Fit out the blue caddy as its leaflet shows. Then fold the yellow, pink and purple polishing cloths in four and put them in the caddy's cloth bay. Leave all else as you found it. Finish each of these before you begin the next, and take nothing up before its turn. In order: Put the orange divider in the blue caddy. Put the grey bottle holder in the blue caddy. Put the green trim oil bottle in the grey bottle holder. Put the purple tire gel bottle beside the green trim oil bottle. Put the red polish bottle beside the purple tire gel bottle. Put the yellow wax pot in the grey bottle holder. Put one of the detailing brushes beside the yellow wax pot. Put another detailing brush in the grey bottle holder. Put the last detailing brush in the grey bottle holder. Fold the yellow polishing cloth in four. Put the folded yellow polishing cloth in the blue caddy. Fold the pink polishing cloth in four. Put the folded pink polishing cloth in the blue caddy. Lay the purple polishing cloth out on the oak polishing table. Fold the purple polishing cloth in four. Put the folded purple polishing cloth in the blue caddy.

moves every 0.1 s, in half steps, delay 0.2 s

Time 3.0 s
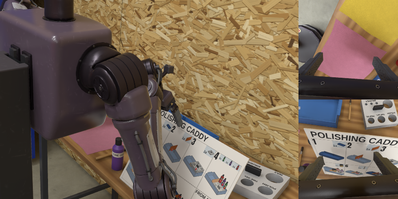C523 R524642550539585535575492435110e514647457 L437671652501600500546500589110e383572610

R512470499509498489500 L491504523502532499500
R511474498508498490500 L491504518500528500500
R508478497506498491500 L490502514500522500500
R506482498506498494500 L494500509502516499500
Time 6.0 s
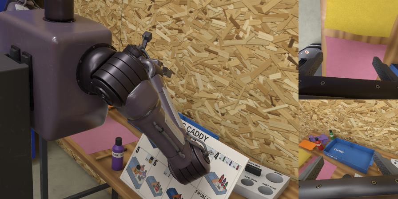C523 R506609584528540587595498470110e537632474 L433673660501600500576500565110e385574611

R385484534509448496500e535438549
R385502520501448497500e535430549
R394522504491448497500e532422548
R408542490479450495500e530416545
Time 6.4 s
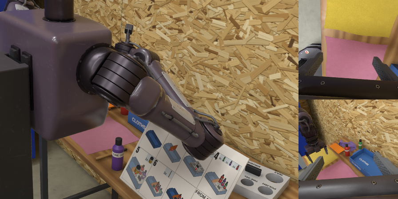C523 R484605592498533594600496503110e543622482 L433673660501600500576500565110e385574611

R431558477469456494500e522414540
R456568464463464491500e521408534
R481574455457472490500e515406529
R509572448451482488500e512404525
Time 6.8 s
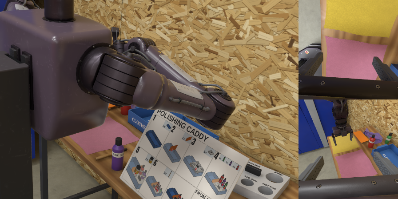C523 R465618589467553578591497541110e550599494 L433673660501600500576500565110e385574611

R532566444447490485500e506406523
R551558444448500484500e500408517
R565546442450510483500e495414511
R573532441452516482500e491420508
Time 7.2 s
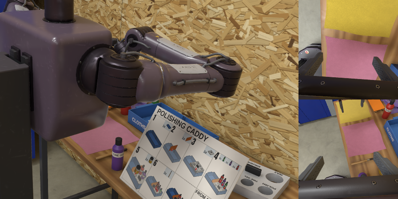C523 R471633578468581550588506547110e552578498 L433673660501600500576500565110e385574611

R576518444454520483500e487422506
R575506447460524484500e485430503
R570494450466526485500e484440501
R562488456471524486500e484450501
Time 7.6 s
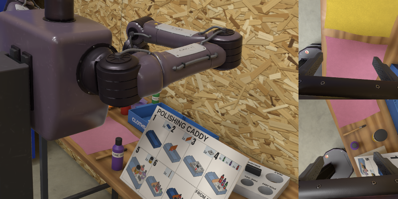C523 R486638568483595525594508533110e550565498 L433673660501600500576500565110e385574611

R552486460475524488500e482456502
R542484466481522489500e484462501
R531486474486516490500e487472502
R521490481491512494500e491482501
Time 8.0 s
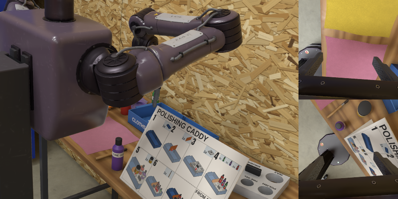C523 R499635559496600506599504513110e548553497 L433673660501600500576500565110e385574611

R511492488493508497500
R506496494
hold
hold
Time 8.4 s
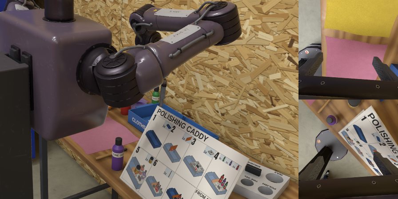C523 R503633556500600500600500504110e546548497 L433673660501600500576499565110e385574611

hold
B501501500
B506504500
B513509500
B521514500
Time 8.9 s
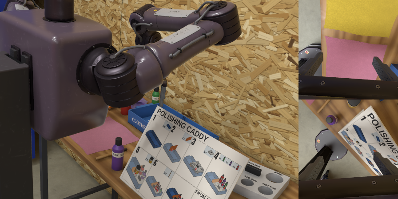C523 R503633556500600500600500505110e546548497 L433673660501600500576499565110e385574611

B528519500
B534522500
B538526500
B542528500
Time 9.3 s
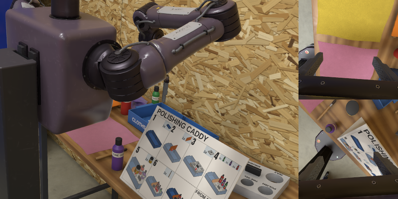C523 R507633571500600500600500505110e549549512 L437673675501600500576500565110e389574626

B544530500
B545531500
R501498494 B546531500
B545530500
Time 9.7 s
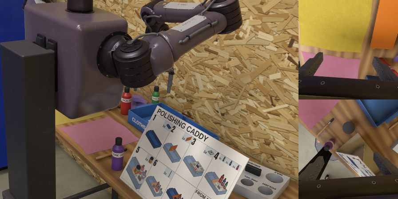C523 R512633593500600500600500505110e554548535 L442673698501600500576499565110e394574649

B543529500
B540527499
B536524499
B531520500
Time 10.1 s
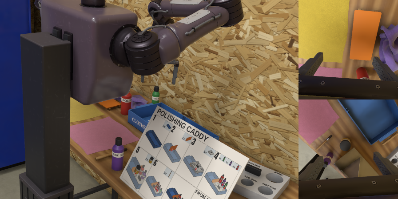C523 R517633614500600499600500505110e559548552 L447673719501600500576500564110e398574666

B524516500
B518512500
B511508500
hold
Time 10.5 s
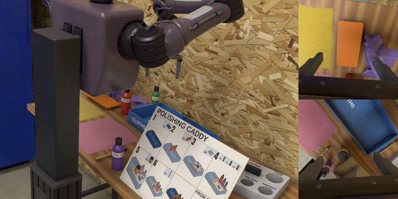C523 R521633630500600499600500504110e564548570 L451673734501600500577500564110e402574685

hold
hold
hold
hold
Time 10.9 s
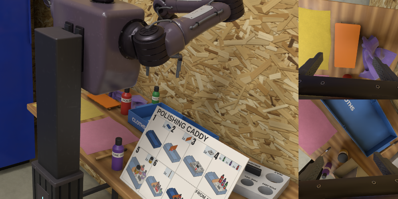C523 R521633630500600500600500504110e564548571 L451672735501600500576499564110e402574686

hold
hold
hold
hold
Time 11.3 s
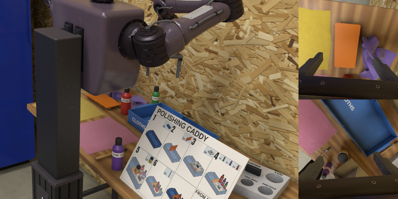C523 R521633631500600499600500504110e563548572 L451673736501600500576500564110e403574686

hold
L503506491
L509520484
L514532478
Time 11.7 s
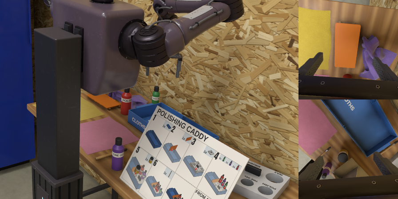C523 R521633630500600500600500504110e564548572 L451673735501600500576499564110e403574686

L519540470
L523550463
L527558458
L525560462
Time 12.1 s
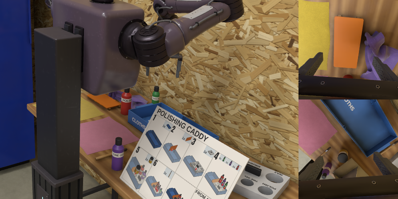C523 R521633631500600500600500504110e564548572 L455683729501600500576500564110e405577687

L521558467500498500500
L515554473
L511550480
L507544488
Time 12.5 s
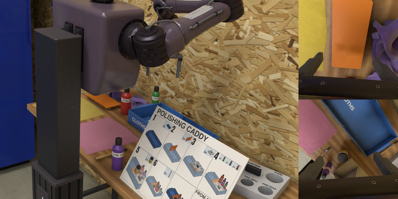C523 R521633631500600500600500504110e564548572 L460697722500600500576500565110e411581688

L501538494e531516506
L499532496
L501526497
L501520497
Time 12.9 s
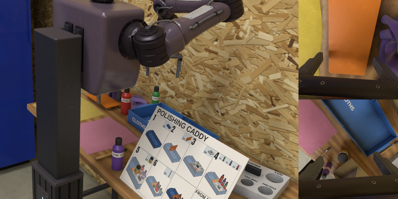C523 R521633631500600500600500504110e564548572 L461706721500600500576500565110e416585689

L499512498
L501504497
hold
hold
